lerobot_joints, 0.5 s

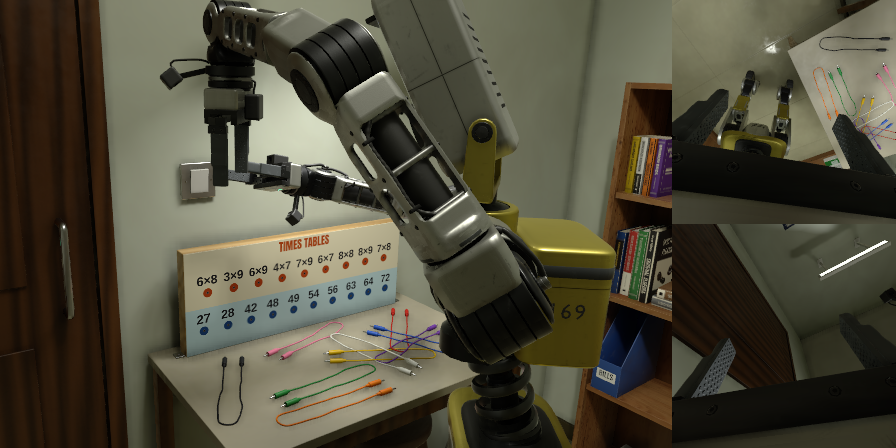R joints -23 75 33 116 -10 23 -69, 467 -316 477, 74 63 21, -67 70 24, 110. L joints 144 -4 -116 59 -30 99 -126, 402 -42 523, 0 0 -100, 0 -100 0, 110. Torso joints 462. Base. Camera 176 805 668, 8 -97 -25, -100 -9 3
{"right_j1.pos": -23.3, "right_j2.pos": 74.8, "right_j3.pos": 32.9, "right_j4.pos": 115.7, "right_j5.pos": -10.0, "right_j6.pos": 22.6, "right_j7.pos": -69.4, "right_grip.pos": 100, "left_j1.pos": 144.4, "left_j2.pos": -4.4, "left_j3.pos": -116.4, "left_j4.pos": 58.8, "left_j5.pos": -29.9, "left_j6.pos": 98.6, "left_j7.pos": -125.5, "left_grip.pos": 100, "t1.pos": 462.3, "forward.pos": 0.0, "left.pos": 0.0, "turn_left.pos": 0.0}

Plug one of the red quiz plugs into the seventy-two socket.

{"right_j1.pos": -31.9, "right_j2.pos": 53.7, "right_j3.pos": 35.7, "right_j4.pos": 130.0, "right_j5.pos": 6.8, "right_j6.pos": -14.5, "right_j7.pos": -29.0, "right_grip.pos": 100, "left_j1.pos": 144.4, "left_j2.pos": -4.3, "left_j3.pos": -116.4, "left_j4.pos": 59.2, "left_j5.pos": -29.9, "left_j6.pos": 98.4, "left_j7.pos": -125.4, "left_grip.pos": 100, "t1.pos": 463.5, "forward.pos": -0.2, "left.pos": 0.0, "turn_left.pos": 0.0}
